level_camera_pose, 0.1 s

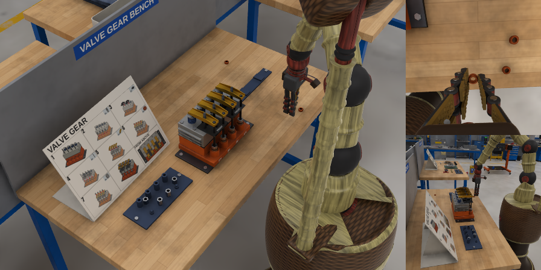R 303 1375 1452, 0 100 1, 60 -1 80, 17. Base. Camera 1451, -2 72 69, 100 2 0
R576844613500600501560499580017 B500500500

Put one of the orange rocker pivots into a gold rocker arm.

R567834607500600500560500580010
